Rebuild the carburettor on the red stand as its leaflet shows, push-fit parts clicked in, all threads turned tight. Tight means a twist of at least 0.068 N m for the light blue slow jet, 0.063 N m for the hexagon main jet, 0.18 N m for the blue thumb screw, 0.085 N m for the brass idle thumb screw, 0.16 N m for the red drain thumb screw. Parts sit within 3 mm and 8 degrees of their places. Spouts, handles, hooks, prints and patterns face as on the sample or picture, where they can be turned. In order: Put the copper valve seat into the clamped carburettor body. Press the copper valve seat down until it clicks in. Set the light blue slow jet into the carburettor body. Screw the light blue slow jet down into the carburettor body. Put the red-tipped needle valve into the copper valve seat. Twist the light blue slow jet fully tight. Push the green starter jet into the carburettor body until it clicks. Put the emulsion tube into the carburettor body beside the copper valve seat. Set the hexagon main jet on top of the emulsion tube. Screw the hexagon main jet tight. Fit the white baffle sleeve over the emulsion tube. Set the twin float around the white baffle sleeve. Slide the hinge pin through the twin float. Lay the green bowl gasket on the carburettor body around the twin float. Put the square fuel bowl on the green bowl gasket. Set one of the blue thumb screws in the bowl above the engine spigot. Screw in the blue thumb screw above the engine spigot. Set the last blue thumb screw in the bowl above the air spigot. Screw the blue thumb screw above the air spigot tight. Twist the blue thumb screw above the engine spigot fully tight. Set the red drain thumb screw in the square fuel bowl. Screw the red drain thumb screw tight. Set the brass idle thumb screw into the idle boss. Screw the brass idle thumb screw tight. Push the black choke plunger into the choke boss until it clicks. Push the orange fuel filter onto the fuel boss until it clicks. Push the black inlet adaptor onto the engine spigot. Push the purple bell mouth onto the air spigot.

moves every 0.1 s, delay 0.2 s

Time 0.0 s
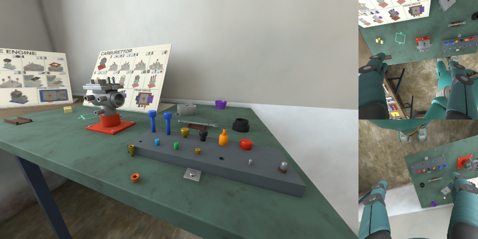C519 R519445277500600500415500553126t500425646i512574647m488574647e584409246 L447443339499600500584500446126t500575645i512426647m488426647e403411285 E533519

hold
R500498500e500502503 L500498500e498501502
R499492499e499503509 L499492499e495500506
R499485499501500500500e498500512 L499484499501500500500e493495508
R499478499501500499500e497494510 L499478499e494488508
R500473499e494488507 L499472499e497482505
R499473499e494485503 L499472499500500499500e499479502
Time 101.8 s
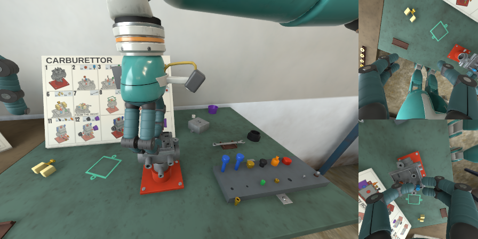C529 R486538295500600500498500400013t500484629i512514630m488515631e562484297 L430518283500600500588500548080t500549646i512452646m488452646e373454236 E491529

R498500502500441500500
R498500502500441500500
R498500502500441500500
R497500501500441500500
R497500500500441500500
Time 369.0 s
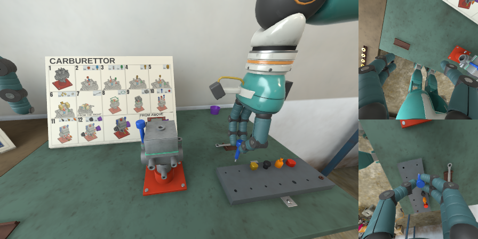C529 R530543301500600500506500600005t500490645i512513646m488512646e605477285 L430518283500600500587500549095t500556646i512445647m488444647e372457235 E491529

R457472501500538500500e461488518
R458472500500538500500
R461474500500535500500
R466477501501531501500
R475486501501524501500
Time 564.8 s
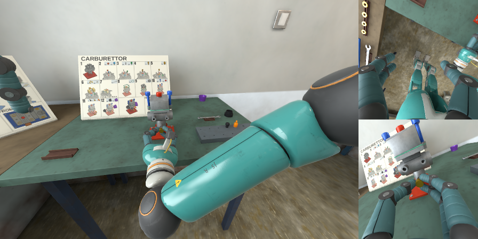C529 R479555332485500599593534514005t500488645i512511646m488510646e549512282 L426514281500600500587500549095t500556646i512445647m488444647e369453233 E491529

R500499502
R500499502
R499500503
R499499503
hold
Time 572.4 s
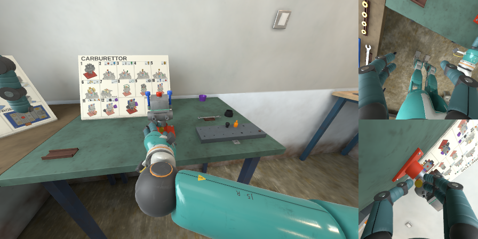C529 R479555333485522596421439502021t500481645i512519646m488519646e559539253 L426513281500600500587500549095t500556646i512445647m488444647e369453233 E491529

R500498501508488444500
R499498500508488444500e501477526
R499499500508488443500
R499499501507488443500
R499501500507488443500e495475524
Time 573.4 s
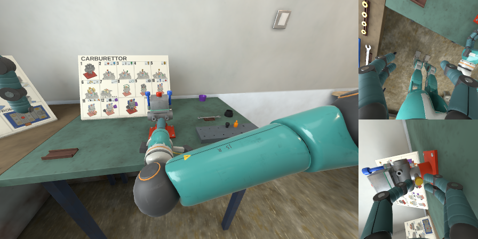C529 R478554332485520597499598479022t500480646i512519647m488520646e557516280 L426514281500600500587500549095t500556646i512445647m488444647e369453233 E491529

R498501500511491448500
R499500500506494468500
R501500500502498488500
hold
hold
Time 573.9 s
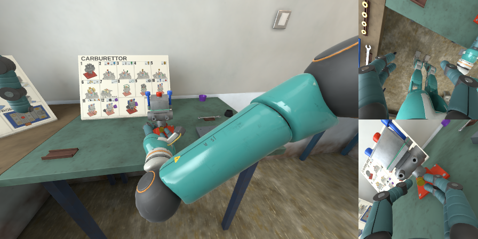C529 R478555333484515598573569501022t500480646i512519647m488520646e549504286 L427514281500600500587500549095t500556646i512445647m488444647e369453233 E491529

R499500500t500504500i500496500m500496500
Rt500505500i500495500m500495500
Rt500505500i500495500
Rt500505500i500499500m500495500
Rt500505500m500495500
Rt500505500m500495500
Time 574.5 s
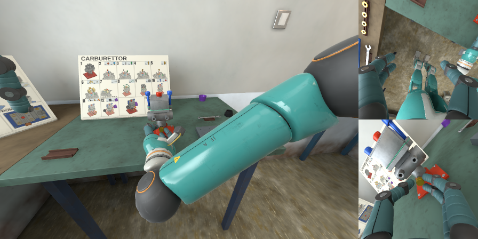C529 R478555332484515598573568501015t500484646i512516647m488516647e549504286 L426514281500600500587500549095t500556646i512445647m488444647e369453233 E491529

Rt500505500m500495500
Rt500501500m500495500
Rm500494500
Rt500499499m500494499
Rt500506498i500496499m500496498
Rt500513495i500491497m500493496
R500500500499501504500t500514494i500490496m500491495
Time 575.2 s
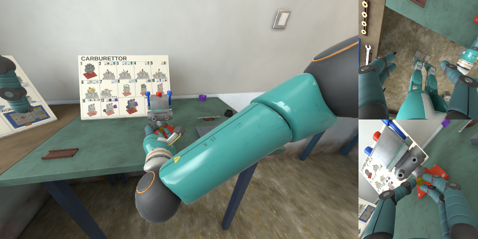C529 R478555332484515598573568501008t500488646i512517647m488509648e549504286 L426514281500600500587500549095t500556646i512445647m488444647e369453233 E491529

R500500500497503522500i500490496m500490495
R501500500494506542500
R501500500492507551500t500512495i500488496m500492497e515521488
R501501500492508553500t500514493i500487495
R501501499492508553500t500516492i500486494m500493497
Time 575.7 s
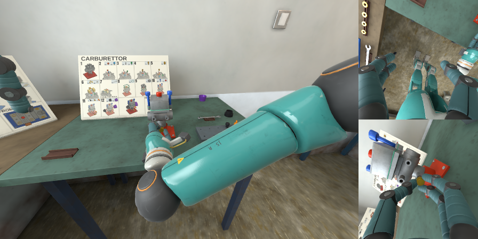C529 R478554333484515598529595490003t500491645i512516647m488505645e554511283 L427514281500600500587500549095t500556646i512445647m488444647e369453233 E491529

R501502499491507553500i500485494m500492496
R500503499491507554500m500495497e511522483
R500503498492507553500m500496498
R499504498492507553500
R498504498491507553500e504521479
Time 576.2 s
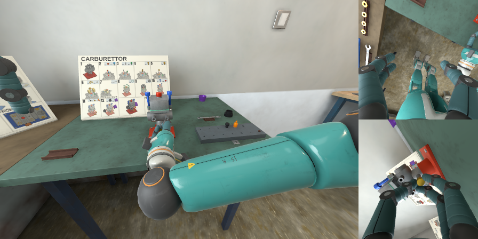C529 R479554333485514598435573479000t500491645i512515647m488501643e560523274 L426514281500600500587500549095t500556646i512445647m488444647e369453233 E491529

R498504497491507554500e502519479
R497504497491507554500e501519478
R496504497491507554500m500498499e499519477
R496503497492507554500e497518477
R495503497492506553500e496516477
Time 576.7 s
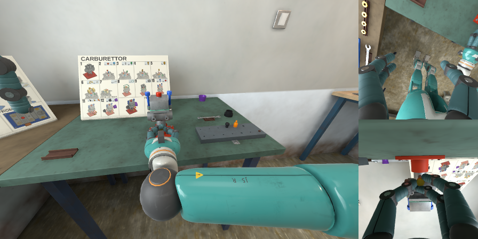C529 R480555333485515598401492486000t500491645i512515646m488500643e562531265 L426514281500600500587500549095t500556646i512445647m488444647e369453233 E491529

R494503497492506554500e494515476
R494502496492507554500t500517491m500499500e492514476
R494501496492507554500e491513477
R494501497492507553500e490511478
R494500497492507554500e489510478
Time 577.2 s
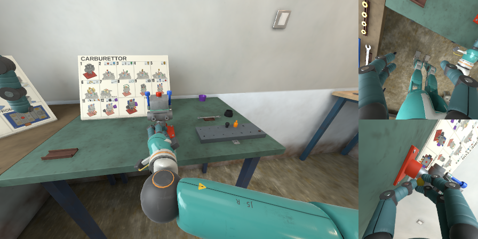C529 R480556333485514598452412506000t500491645i512515646m488500643e560539253 L426514281500600500587500549095t500556646i512445647m488444647e369453233 E491529

R494499496492507554500e488509478
R494499497492506550500e488508480
R495499497495504532500e492504487
R496498497498501512500
hold
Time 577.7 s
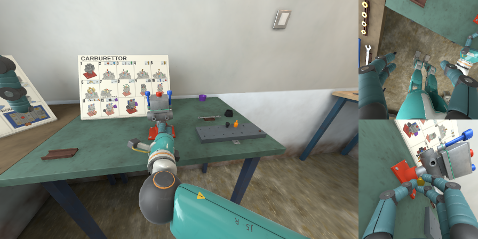C529 R479556333485515598543412520000t500491645i512515646m488500644e555545242 L426513281500600500587500549095t500556646i512445647m488444647e369453233 E491529

hold
R500500500500500500500
hold
hold
hold
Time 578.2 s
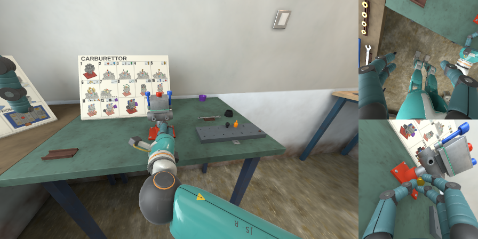C529 R479557333485514598547414520000t500491645i512515646m488500644e555545241 L426514281500600500587500549095t500556646i512445647m488444647e369453233 E491529

Rt500515493i500488496m500499499
Rt500506498i500495499m500499500
Rt500499500i500501500m500501500
Rt500498500i500502500m500502500
Rt500497499i500503500m500504500
Rt500497499i500504500m500505500
Rt500492500i500509501m500516502
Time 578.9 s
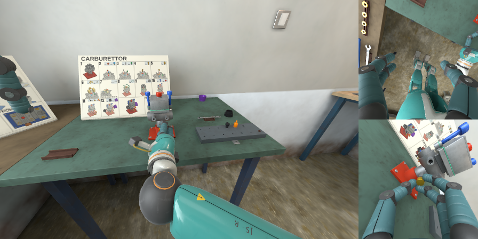C529 R480557333485514598547414520003t500488646i512517646m488501643e555545241 L426514281500600500587500549095t500556646i512445647m488444647e369453233 E491529

Ri500509501m500520503
Rm500522503
Ri500500501m500518502
R500501499500500498500t500499500i500495500m500504501
R499500499501497480500i500493500m500497501
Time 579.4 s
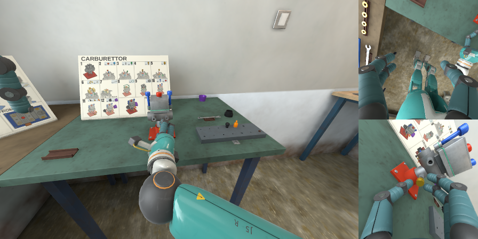C529 R479556333485514598547414520026t500480646i512526647m488521646e555545241 L426514281500600500587500549095t500556646i512445647m488444647e369453233 E491529

R498498498503493458500e508494517
R500499499504490446500m500496500
R502500500505489443500t500499500i500499500
R503500501507489442500e511485528
R501498502508488442500m500499500
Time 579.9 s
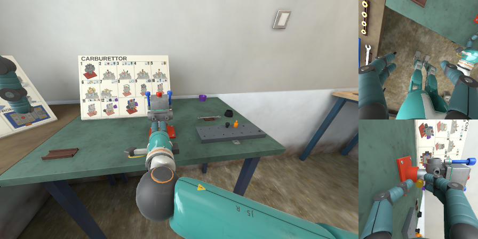C529 R479556333484520597486403517022t500480646i512519647m488521647e557543247 L426514281500600500587500549095t500556646i512445647m488444647e369453233 E491529

R501498502508488442500
R500499500508488443500e506482528
R500498500509488443500
R500498501509488443500
R499498501508488443500e499476526
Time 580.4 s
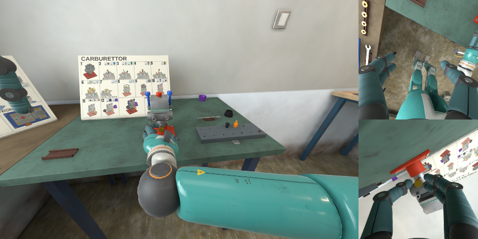C529 R479555333484521597403477489023t500479646i512519647m488520647e562532264 L426514281500600500587500549095t500556646i512445647m488444647e369453233 E491529

R499498500508488443500
R499499501508488444500e494474525
R498500500508488443500
R499499501509488443500
R498499500508488443500e487472520
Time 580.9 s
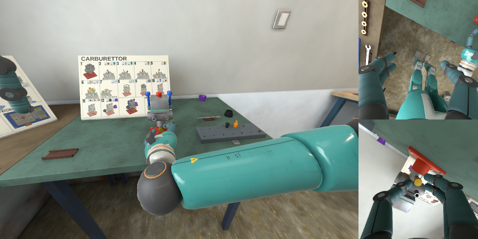C529 R479555333484521596430566474023t500479646i512519647m488519647e561522275 L426514281500600500587500549095t500556646i512445647m488444647e369453233 E491529

R498500500508489443500
R498500500508489444500
R499501500508488444500e481472515
R499500500508488443500
R499501500510489443500
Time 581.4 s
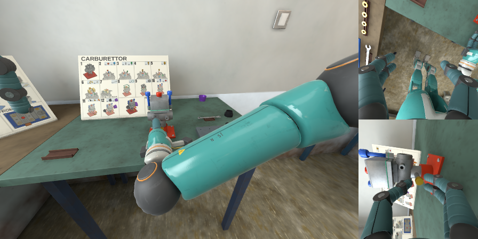C529 R478555333484521597530594484023t500479646i512519647m488519647e553507285 L426514281500600500587500549095t500556646i512445647m488444647e369453233 E491529

R499502500511489443500
R500502500512490444500
R500501499512491446500
R500501500508494462500
R500500500503498484500
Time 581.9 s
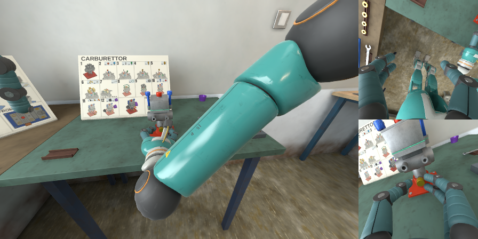C529 R478556333484516597597519513023t500479646i512519647m488519647e541494290 L426514281500600500587500549095t500556646i512445647m488444647e369453233 E491529

hold
R500500500
Rt500503500i500497500m500497500
Rt500505500i500495500m500495500
Rt500505500i500495500m500495500
Rt500505500i500494500m500495500
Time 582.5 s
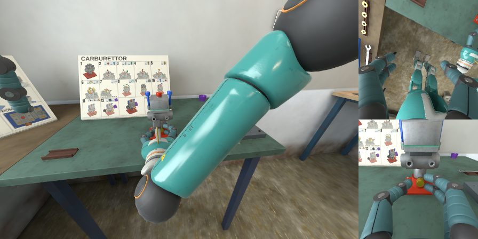C529 R478556333484515598598495517022t500480646i512519647m488519647e535491289 L426514281500600500587500549095t500556646i512445647m488444647e369453233 E491529

Rt500505500i500494500m500495500
Rt500505500i500499500m500494500
Rt500505500i500500499m500499500
Rt500502499i500496499m500497499
Rt500507497i500490497m500493497
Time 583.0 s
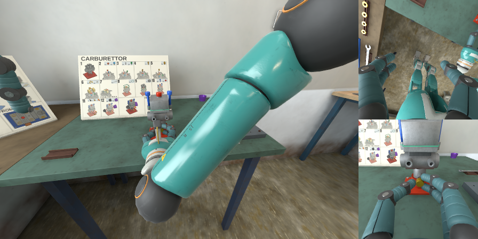C529 R478556333485515598599495516009t500487646i512514648m488513647e536491289 L426514281500600500587500549095t500556646i512445647m488444647e369453233 E491529

Rt500511494i500486495m500488495
R500500500500500502500t500512494m500488495
R499500500497502518500t500513494i500487495m500488495
R499499499494506539500t500514493i500487495m500488495
R499499499492507550500t500515492i500485494m500486494e520518497
R499500499492507553500t500515493
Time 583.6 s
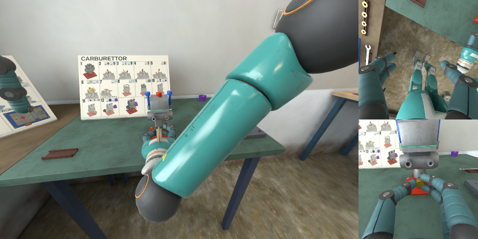C529 R478556333484515598599506515005t500489645i512512647m488512647e537492289 L426514281500600500587500549095t500556646i512445647m488444647e369453233 E491529

R500500499492507553500
R500500499492508553500t500514493
R500500499492508553500
R499501499492507554500e517524489
R499501498492507554500
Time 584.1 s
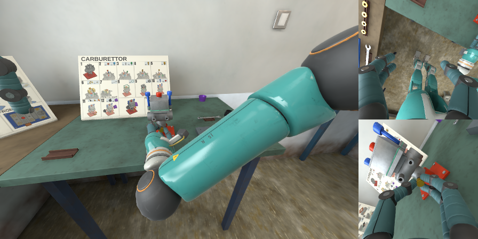C529 R478555333485515598552585495005t500490644i512512647m488511646e549504287 L426514281500600500587500549095t500556646i512445647m488444647e369453233 E491529

R499501498492507553500
R499502498492507553500
R499502498492507553500i500485493m500489495e510522483
R498502498492507553500
R498502498491507553500
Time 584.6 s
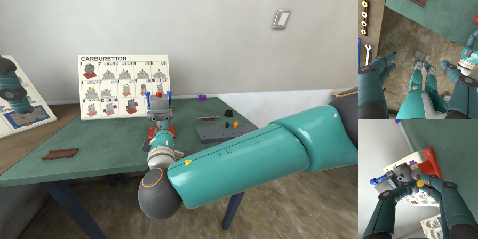C529 R479554333484515598455587480004t500489644i512512647m488510646e558517279 L426514281500600500587500549095t500556646i512445647m488444647e369453233 E491529

R498502498491507553500e505521480
R498502497492507554500
R497502497492507553500e501519479
R497502497491507553500m500491497
R497502497491507553500
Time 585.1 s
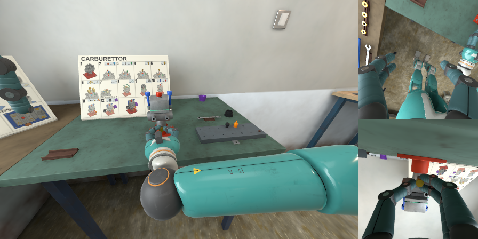C529 R480555334484515598402506483004t500489645i512511647m488509645e562528269 L426514281500600500587500549095t500556646i512445647m488444647e369453233 E491529

R497502497492508554500e496517478
R497502497492508554500
R496502497492507553500
R496502497491507552500e494513478
R496502497491507553500e493511479
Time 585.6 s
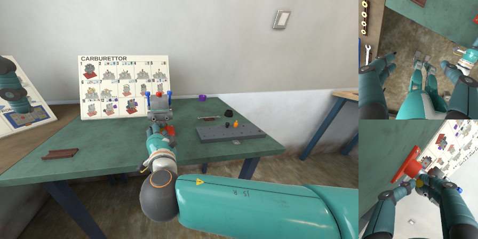C529 R480556334485514598441419503005t500488645i512510647m488509645e561537257 L426514281500600500587500549095t500556646i512445647m488444647e369453233 E491529

R496501497492507554500e491511478
R496501496492507552500e490510478
R496501496494505535500e493506485
R497501497497502515500
hold
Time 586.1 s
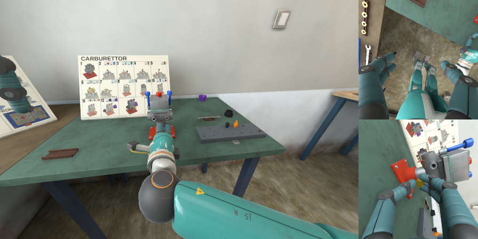C529 R479556333485514598535408519005t500488645i512510647m488510646e557543246 L426514281500600500587500549095t500556646i512445647m488444647e369453233 E491529

hold
R500500500500500500500
hold
hold
hold
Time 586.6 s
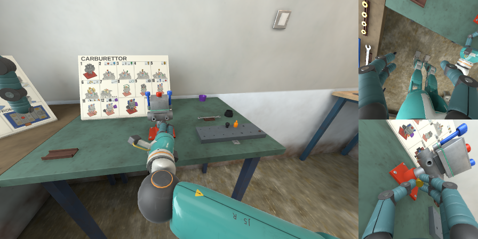C529 R479556334485514598548414519004t500488645i512510646m488509646e556544244 L426514281500600500587500549095t500556646i512445647m488444647e369453233 E491529

Ri500488495m500492497
Rt500508497i500494498m500496499
Rt500499500i500500501m500501500
Rt500498500i500501500m500502500
Rt500497500i500503500m500503500
Rt500497499i500504499m500504499
Rt500494500i500508500m500508500
Ri500508500m500509500
Rm500507501
Ri500502500m500503501
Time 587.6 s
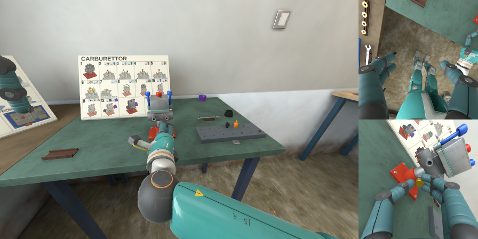C529 R479556334485514598548414520017t500482645i512516646m488516646e556544244 L426514281500600500587500549095t500556646i512445647m488444647e369453233 E491529

Rm500500501
R500500499501497484500i500499500m500499500e507495511
R499500498502493461500
R500500499504490447500e511487526
R501501499505489443500
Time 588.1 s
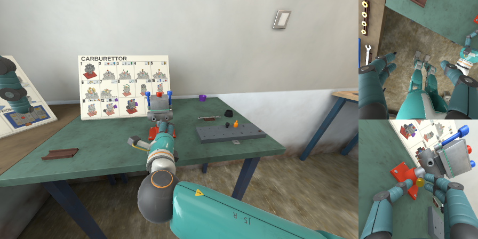C529 R479556333485515598539410520023t500480646i512520646m488520647e557543246 L426514281500600500587500549095t500556646i512445647m488444647e369453233 E491529

R502501501506489442500e508484528
R501499501507489443500
R500497501508488443500e504480528
R500498501508488443500
R501498501509488443500e500477527
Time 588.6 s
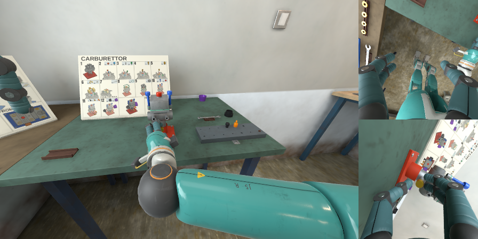C529 R479556333484521597431427505023t500480646i512519646m488519647e562533263 L426514281500600500587500549095t500556646i512445647m488444647e369453233 E491529

R500499500509488444500
R500498501508488443500e495475525
R499498500508488443500
R499498501509488443500e490472522
R499500500508489443500
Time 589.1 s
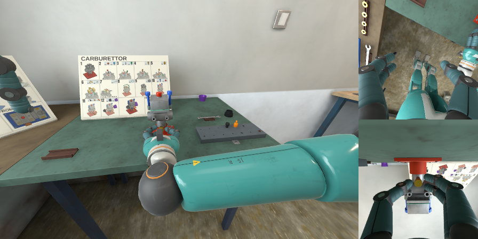C529 R479555333484521596403515481023t500480646i512519646m488519647e561523274 L426514281500600500587500549095t500556646i512445647m488444647e369453233 E491529

R498499501508489443500
R498500499508488443500e483472518
R498499500508488443500
R498500500508488443500
R499501500508488444500
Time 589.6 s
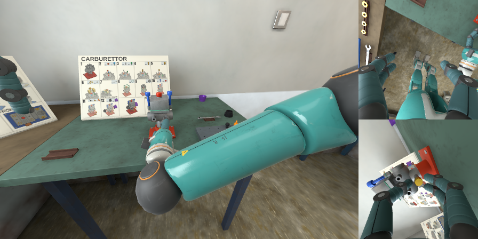C529 R478555333484521597473593475023t500480646i512519646m488519647e554508285 L426514281500600500587500549095t500556646i512445647m488444647e369453233 E491529

R499501500508488444500e475472509
R499501500509489443500
R499501500511489444500
R500501500512490444500
R500502500512491444500
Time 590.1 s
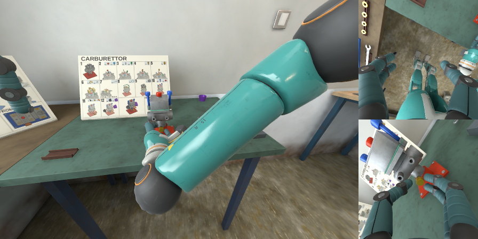C529 R478555333484521597572569497023t500480646i512519646m488519647e542493290 L426514281500600500587500549095t500556646i512445647m488444647e369453233 E491529

R500501500509494458500
R500500500504497481500
hold
hold
Rt500501500
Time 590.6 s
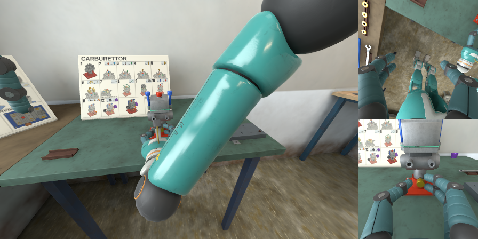C529 R478556333484515598598495517023t500480646i512519646m488519647e530486289 L426514281500600500587500549095t500556646i512445647m488444647e369453233 E491529

Rt500506500i500495500m500495500
R500500499500500500500
R500500500t500506500i500495500m500495500
Rt500506500i500495500m500495500
Rt500506500i500495500m500495500
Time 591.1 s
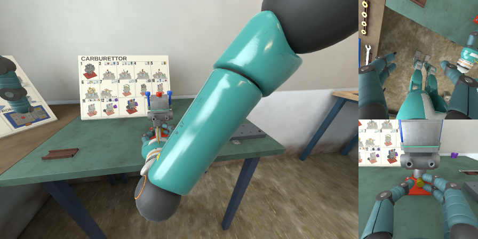C529 R478556333484515598599495517014t500484646i512516647m488516647e530486289 L426514281500600500587500549095t500556646i512445647m488444647e369453233 E491529

Rt500506500i500498500m500500499
Rt500504498i500497499m500497499
Rt500510495i500492497m500491497
Rt500515491i500487494m500486494
Rt500516492i500486494m500485494
R500500499498502512500t500516492
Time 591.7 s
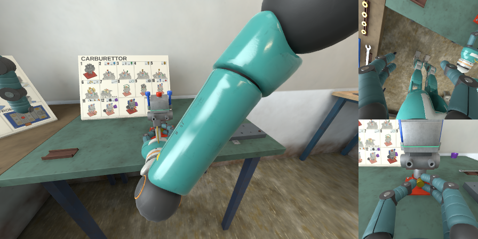C529 R478556333484515598599495517007t500490645i512513647m488514647e530486289 L426514281500600500587500549095t500556646i512445647m488444647e369453233 E491529

R500500499495505531500
R500500499493506543500
R500500499493506547500e520517500
R500500499494506543500
R499501499495505533500
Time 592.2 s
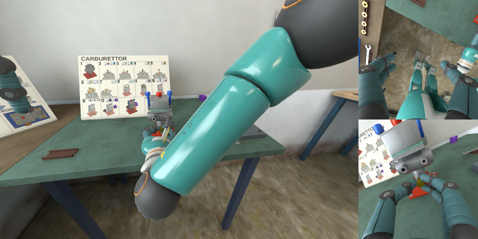C529 R478555333485515598591542508005t500490645i512512646m488513646e535490289 L426514281500600500587500549095t500556646i512445647m488444647e369453233 E491529

R499501499496503527500
R499501498496503525500
R499501498496503525500
R499502498496503525500
R499502498496503525500
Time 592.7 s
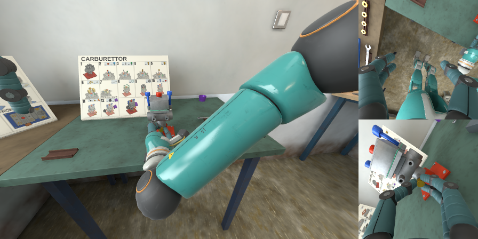C529 R478555333485515598553585496005t500490645i512512646m488513646e543497289 L426514281500600500587500549095t500556646i512445647m488444647e369453233 E491529

R499502498495503525500
R498502498496502521500
R498502498497502514500
R498502498498501509500
R497502498498501508500
